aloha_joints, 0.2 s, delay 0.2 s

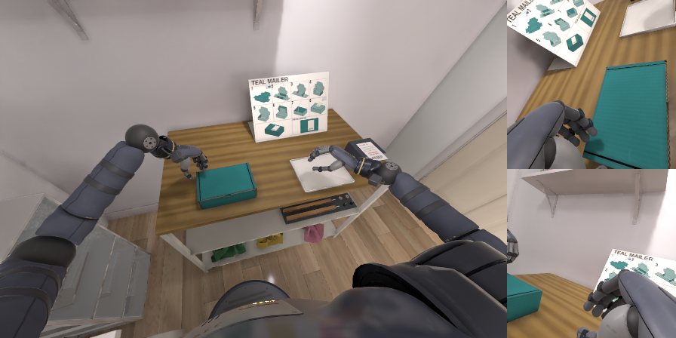R joints -18 58 9 100 140 -39 -61, 482 -343 949, 35 66 -67, 76 22 61, 21, tips 15 29 124, 21 65 126, 4 65 126, -12 66 121, -27 68 109. L joints 51 30 -47 96 62 -79 0, 553 88 941, -12 1 -99, -65 76 9, 40, tips 15 -19 124, 21 -75 125, 4 -75 126, -13 -75 122, -28 -77 109. Torso joints 717. Base. Head -14 50. Camera 124 -19 1424, 62 -16 -77, -24 -97 0
[0.895, 0.525, -0.827, 1.670, 1.090, -1.372, -0.007, 0.42, 0.015, -0.019, 0.124, 0.021, -0.075, 0.125, 0.004, -0.075, 0.126, -0.013, -0.075, 0.122, -0.028, -0.077, 0.109, -0.311, 1.013, 0.158, 1.737, 2.436, -0.673, -1.066, 0.22, 0.015, 0.029, 0.124, 0.021, 0.065, 0.126, 0.004, 0.065, 0.126, -0.012, 0.066, 0.121, -0.027, 0.068, 0.109, 0.717, 0.000, 0.000, 0.000, -0.244, 0.872]

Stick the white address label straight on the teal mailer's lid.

[0.894, 0.526, -0.826, 1.672, 1.091, -1.372, -0.007, 0.42, 0.015, -0.019, 0.124, 0.021, -0.075, 0.125, 0.004, -0.075, 0.126, -0.013, -0.076, 0.122, -0.028, -0.077, 0.109, -0.458, 0.848, 0.480, 1.621, 2.432, -0.733, -1.329, 0.23, 0.015, 0.028, 0.124, 0.021, 0.065, 0.126, 0.004, 0.065, 0.126, -0.012, 0.066, 0.121, -0.028, 0.068, 0.109, 0.716, 0.000, 0.000, 0.000, -0.243, 0.872]
